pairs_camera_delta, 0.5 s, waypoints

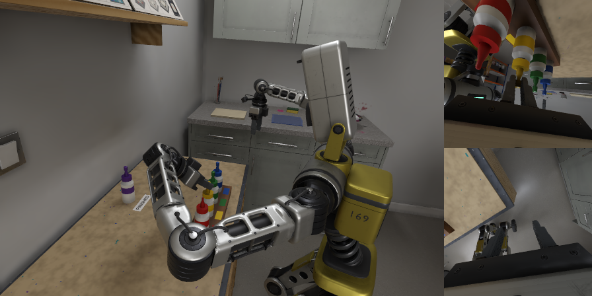R 164 -88 1249, -6 91 40, 47 -33 82, 60. L -46 117 829, 61 45 66, -54 -37 75, 12. Base. Camera 1481, 6 -91 -40

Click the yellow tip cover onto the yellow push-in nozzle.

R: position x=+0 y=+0 z=+0 | L: position x=-1 y=+6 z=+2 rotation rx=+0.0 ry=-0.1 rz=+0.3 grip=+15 | base forward=+0 left=+0 turn_left=+0.0
